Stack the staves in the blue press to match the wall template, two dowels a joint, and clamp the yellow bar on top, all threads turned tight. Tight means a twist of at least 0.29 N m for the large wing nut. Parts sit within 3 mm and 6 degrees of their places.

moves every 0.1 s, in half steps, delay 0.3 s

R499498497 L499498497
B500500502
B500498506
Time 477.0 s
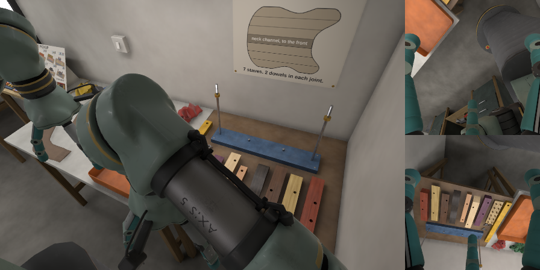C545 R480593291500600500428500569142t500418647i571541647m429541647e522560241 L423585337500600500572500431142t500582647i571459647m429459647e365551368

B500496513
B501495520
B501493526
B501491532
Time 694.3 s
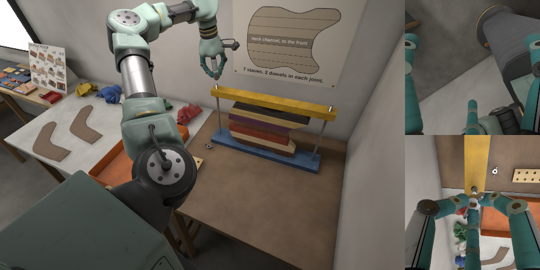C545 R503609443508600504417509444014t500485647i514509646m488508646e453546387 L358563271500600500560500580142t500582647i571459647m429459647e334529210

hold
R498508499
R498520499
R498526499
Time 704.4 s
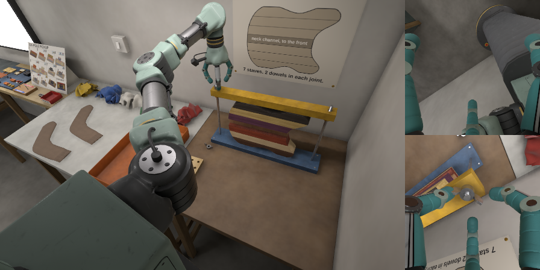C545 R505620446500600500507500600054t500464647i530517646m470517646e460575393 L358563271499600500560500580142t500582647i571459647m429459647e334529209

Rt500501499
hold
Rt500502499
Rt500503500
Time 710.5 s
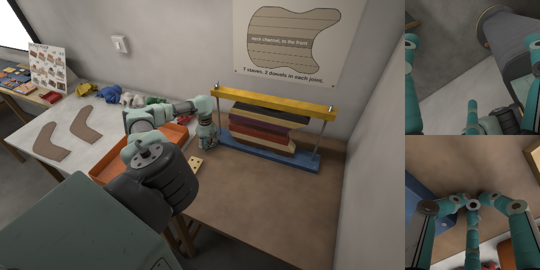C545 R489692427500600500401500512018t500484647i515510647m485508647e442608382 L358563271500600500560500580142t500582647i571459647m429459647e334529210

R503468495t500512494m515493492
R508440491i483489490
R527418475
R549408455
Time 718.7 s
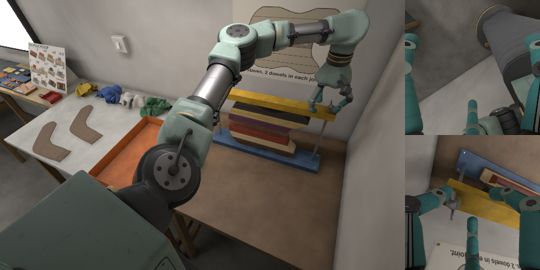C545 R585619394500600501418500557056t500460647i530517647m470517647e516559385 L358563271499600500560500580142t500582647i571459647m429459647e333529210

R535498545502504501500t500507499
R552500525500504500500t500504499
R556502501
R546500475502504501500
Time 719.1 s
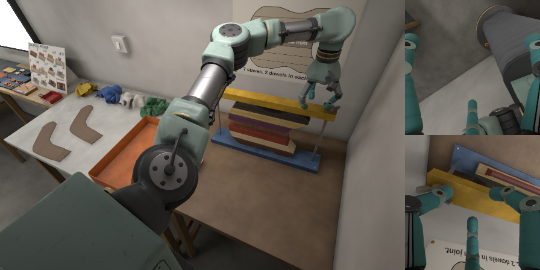C545 R582619401500600500421500561054t500463647i530517647m470517647e514560386 L357563270500600500560500580142t500582647i571459647m429459647e333529210

R532498456502504501500
R509496447502506501500t500496501
R490496447t500495501
R469498459500506500500t500494501
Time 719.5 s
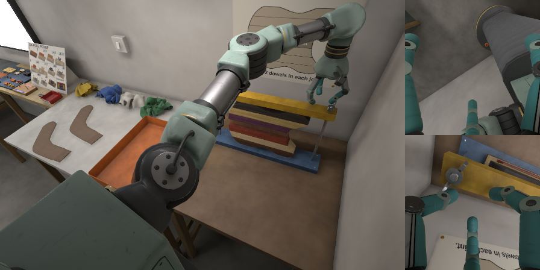C545 R590619404500600500423500563050t500470646i530517647m470517647e524565381 L358563271499600500560500580142t500582647i571459647m429459647e333529210

R456498475498506499500t500495501
R451498500500506500500t500497501
R457498520500506500500
R471498539500506500500t500502500
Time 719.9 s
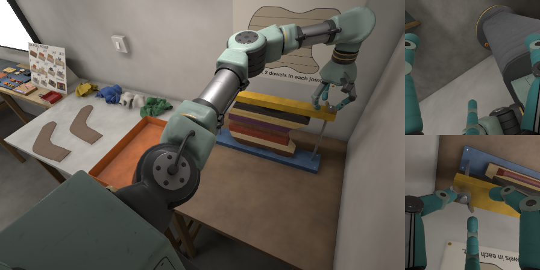C545 R590619396500600500425500566052t500466646i530517647m470517647e521563383 L358563271499600500560500580142t500582647i571459647m429459647e333529209

R491498549500506500500t500504499
R515496547500506500500t500506499
R536498541502504501500t500507498
R553500521502504501500t500504499
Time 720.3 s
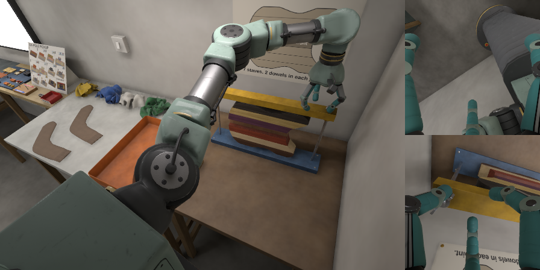C545 R582619398501600500427500569056t500460648i530517647m470517647e513560386 L358563271500600500560500580142t500582647i571459647m429459647e333529210

R555502499502504501500
R546500475502504501500
R534498457500504500500
R517496454t500497501
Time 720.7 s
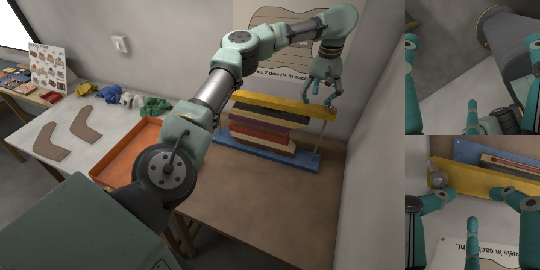C545 R587619405500600500430500572051t500467646i530517647m470517647e521564383 L357563271500600500560500580142t500582647i571459647m429459647e333529210

R503496462500504500500t500495501
R497498475
Rt500495501
Rt500496501
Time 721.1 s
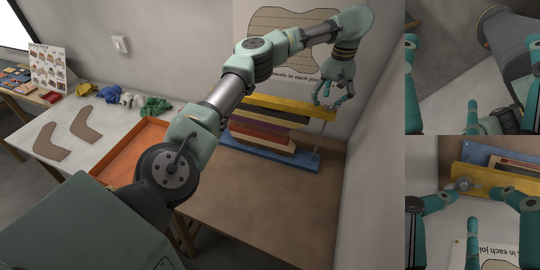C545 R593619401500600500432500573050t500470645i530517647m470517647e527567380 L358563271499600500560500580142t500582647i571459647m429459647e333529210

Rt500496501
Rt500497501
hold
R495496490
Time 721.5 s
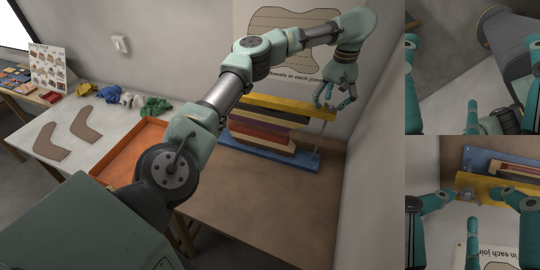C545 R593620398500600500433500574052t500466646i530517647m470517647e526566381 L358563271500600500560500580142t500582647i571459647m429459647e333529210

R484496483501502498500
R469496481501504498500t500500501
R456496487500506500500t500501500
R453496504
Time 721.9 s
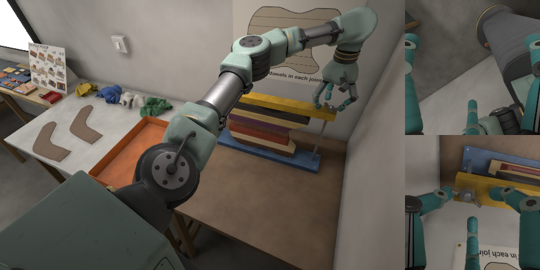C545 R592620397500600500433500574054t500464647i530517647m470517647e525566381 L358563271499600500560500580142t500582647i571459647m429459647e333529210

R459496521499506502500t500502499
R474498538500506500500t500503499
R492498547502506501500t500505499
R514496549502506501500t500506499
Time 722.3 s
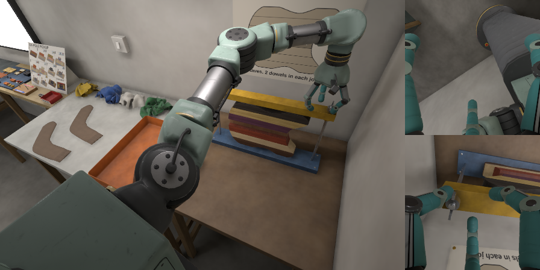C545 R585620396500600500435500576055t500462648i530517647m470517647e517562385 L358563271499600500560500580142t500582647i571459647m429459647e333529210

R534498540502506501500t500507498
R550498522500504500500
R553500498502504501500t500502499
R545500474502504501500t500499500
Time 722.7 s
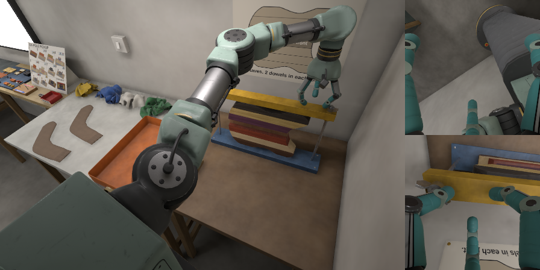C545 R584619404500600500439500579053t500465647i530517647m470517647e516563385 L357563271500600500560500580142t500582647i571459647m429459647e333529210

R534500457503504499500t500497501
R516498456501504498500
R505498461500506500500t500494502
R500498474500516500500t500494502
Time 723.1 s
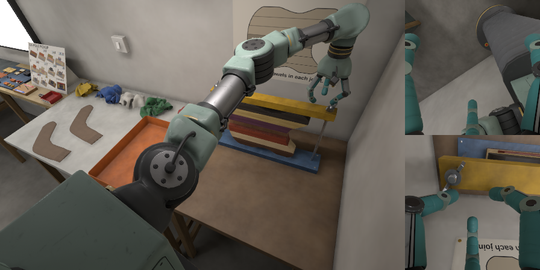C545 R592620404500600500441500581049t500470645i530517647m470517647e527568380 L358563271499600500560500580142t500582647i571459647m429459647e333529210

R501498484500530500500t500494502
R502496489500540500500t500495501
R501496491500544500500
R500496493500544500500
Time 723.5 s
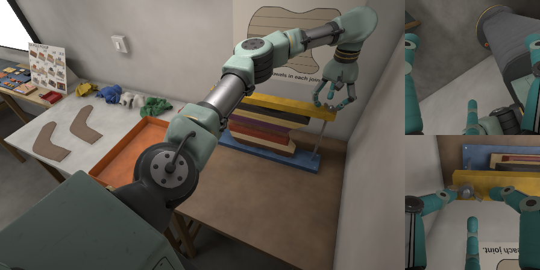C545 R594620399500600500447500585052t500467647i530517647m470517647e527568380 L358563271500600500560500580142t500582647i571459647m429459647e333529210

R497496493500544500500
R497496493502544501500
R496496495502544501500t500499500
R498496496502544501500
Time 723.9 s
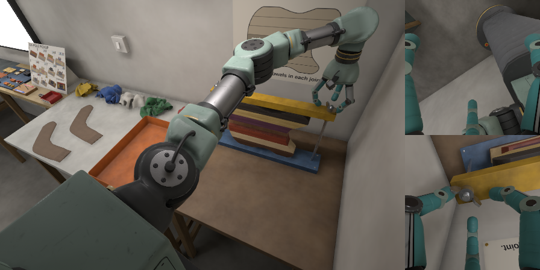C545 R594620398500600500472500596053t500464647i530517647m470517647e527568380 L358563271499600500560500580142t500582647i571459647m429459647e333529210

R495496497500544500500t500499500
R494496499500544500500
R491496499502542501500t500499500
R490494501502530501500
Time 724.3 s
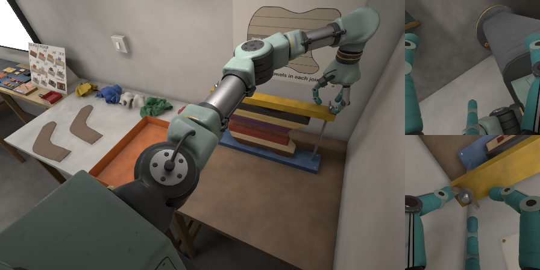C545 R595620397500600500499500600053t500464647i530517647m470517647e527569380 L358563271499600500560500580142t500582647i571459647m429459647e333529209

Rt500499500
hold
hold
R497492501
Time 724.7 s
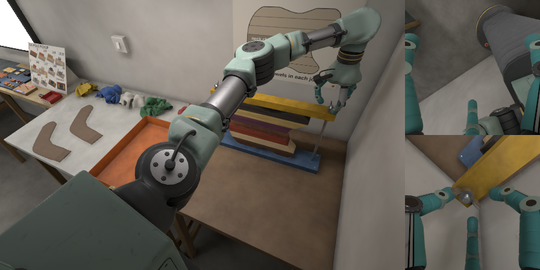C545 R595620397501600500521500598052t500466646i530517647m470517647e527569380 L359563271499600500560500580142t500582647i571459647m429459647e333529209

R505486496
R505464496
R499442494t500495500i504502500m496502500
R479432485500494500500t500486500i511506500m489507500
R455438470500484500500t500480500i518510500m482510500
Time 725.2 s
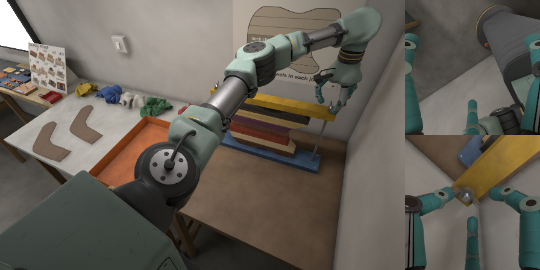C545 R596619397500600500521500598053t500464647i530517647m470517647e528570380 L358563271499600500560500580142t500582647i571459647m429459647e333529209

R425456458502476501500t500477500i522513500m478513500
R402476446502470501500t500481500i520512500m480511500
R389490440499466502500m487507499e378444545
R386494437497464501500i506503499
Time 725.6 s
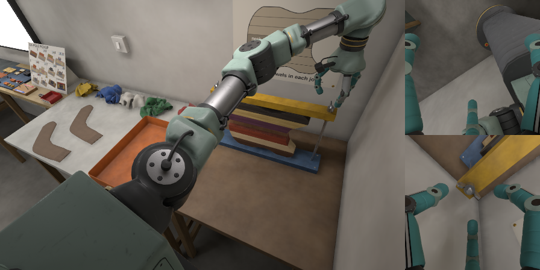C545 R592609395501600500518500598077t500451647i539523647m461523647e526568381 L358563271500600500560500580142t500582647i571459647m429459647e333529209

R388494438497464501500
R391494437497464501500
R391496437496464502500
R392494438496464502500
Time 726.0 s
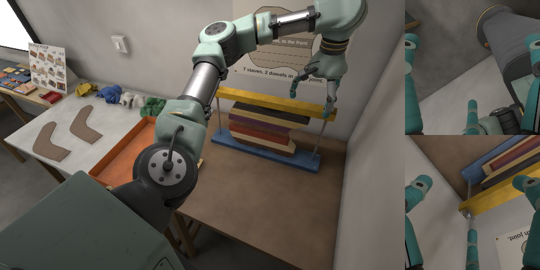C545 R573606385501600501497499600118t500433647i558534647m442533647e505558389 L358563271500600500560500580142t500582647i571459647m429459647e333529210

R391494440499464502500
R397494443499466502500
R413496451499472502500
R435496460497478501500
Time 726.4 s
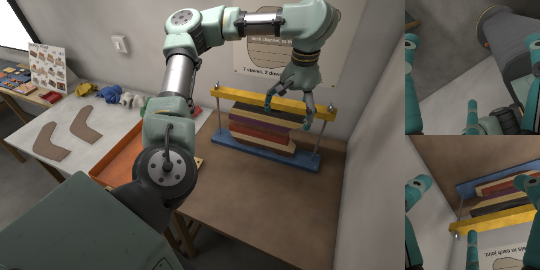C545 R553605374500600501475500597119t500432647i559534646m441534646e486550391 L358563271499600500560500580142t500582647i571459647m429459647e334529210

R464496475
R486498489499494502500
hold
hold
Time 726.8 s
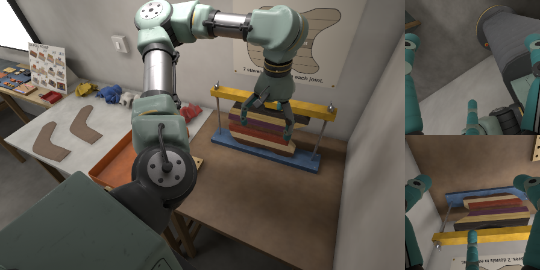C545 R536604365500600501457500590119t500432647i559534646m441534646e471544389 L358563271500600500560500580142t500582647i571459647m429459647e334529210

hold
hold
hold
R500496496
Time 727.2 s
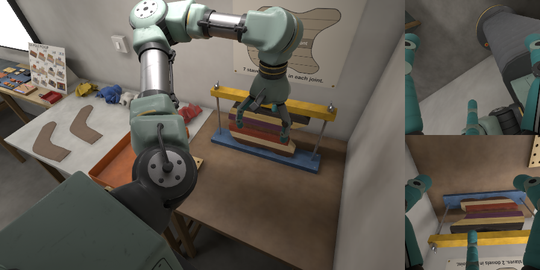C545 R534604364500600500455500589119t500432647i559534646m441534646e470543389 L358563271499600500560500580142t500582647i571459647m429459647e334529210

hold
hold
hold
hold
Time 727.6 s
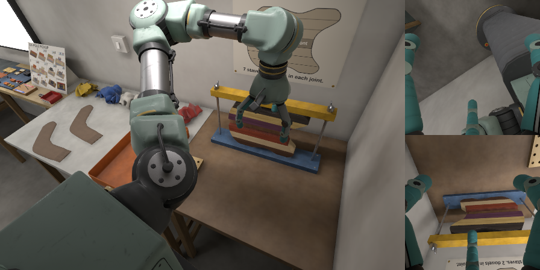C545 R534604364500600500455500589119t500432647i559534646m441534646e470543389 L358563271500600500560500580142t500582647i571459647m429459647e333529210

hold
hold
hold
hold
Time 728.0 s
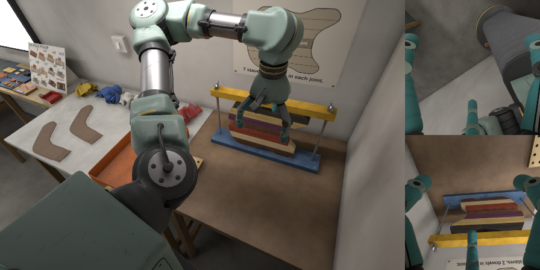C545 R534604364500600500455500589119t500432647i559534646m441534646e470543389 L358563271500600500560500580142t500582647i571459647m429459647e333529210

hold
hold
hold
hold
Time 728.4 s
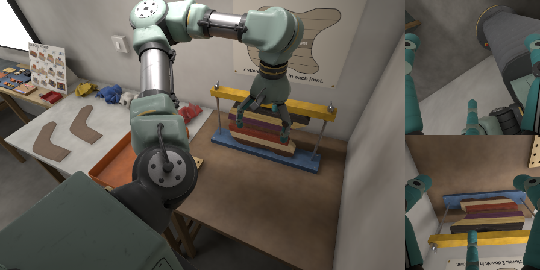C545 R534604364500600500455500589119t500432647i559534646m441534646e470543389 L358563271500600500560500580142t500582647i571459647m429459647e333529210

done
